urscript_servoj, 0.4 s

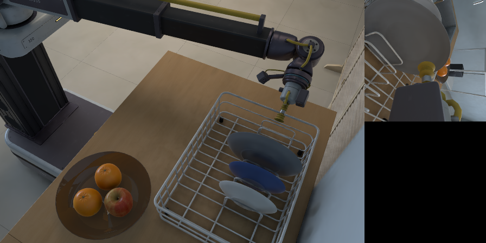R joints -6 91 265 280 -65 -96 11, 1070 -66 204, 1 -91 -42, -17 -42 89, 40. Torso joints 610. Camera 1085 -587 809, -29 53 -80, 88 48 0
servoj([-0.1065, 1.5964, 0.265, 0.280, -1.1320, -1.6696, 0.1910])
rq_move(0)
set_torso([0.610])

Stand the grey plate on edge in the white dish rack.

servoj([-0.1037, 1.6896, 0.268, 0.283, -0.9556, -1.7145, 0.1312])
